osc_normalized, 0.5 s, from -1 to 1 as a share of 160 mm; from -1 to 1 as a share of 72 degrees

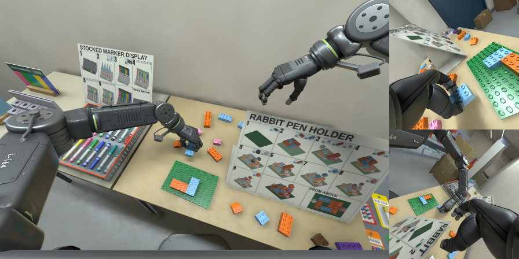R 450 -220 330, 0 1 -100, 7 100 1, 51, tips 13 7 105, 20 71 105, 6 71 105, -8 34 56, -18 33 50. L 465 15 66, 1 0 -100, 22 98 0, 26, tips 12 -20 104, 19 -59 105, 6 -59 105, -8 -35 48, -18 -35 43. Base. Head 0 52. Camera 130 -1 612, 62 0 -79, 0 -100 0

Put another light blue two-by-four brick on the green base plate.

[-0.002, 0.004, 0.002, 0.000, 0.000, 0.000, -0.27, 0.000, 0.000, 0.000, 0.000, 0.000, 0.000, 0.000, 0.000, 0.000, 0.000, 0.000, 0.000, 0.000, 0.000, 0.000, -0.385, 0.162, -0.062, -0.001, -0.002, -0.096, 0.73, 0.006, -0.038, -0.022, -0.001, 0.014, -0.007, -0.005, 0.020, -0.009, 0.000, -0.007, -0.006, 0.000, 0.000, 0.000, 0.000, 0.000, 0.000, 0.000, 0.000]
